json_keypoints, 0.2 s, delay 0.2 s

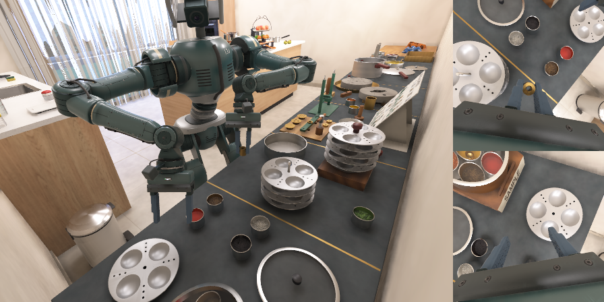R 499 -406 909, 37 -30 -88, -63 -78 0, 76. L 429 -115 965, 30 -30 -91, -71 -70 0, 21. Base. Camera 925 -500 1350, -72 46 -52, 58 81 -7
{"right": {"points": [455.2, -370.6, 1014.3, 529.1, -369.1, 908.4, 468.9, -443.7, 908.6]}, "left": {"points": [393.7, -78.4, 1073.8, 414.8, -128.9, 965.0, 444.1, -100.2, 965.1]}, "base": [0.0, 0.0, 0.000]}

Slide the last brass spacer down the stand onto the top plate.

{"right": {"points": [455.3, -370.4, 1014.2, 529.2, -368.9, 908.2, 469.0, -443.5, 908.6]}, "left": {"points": [439.2, -14.5, 1082.0, 473.9, -53.4, 973.4, 486.8, -36.0, 973.4]}}
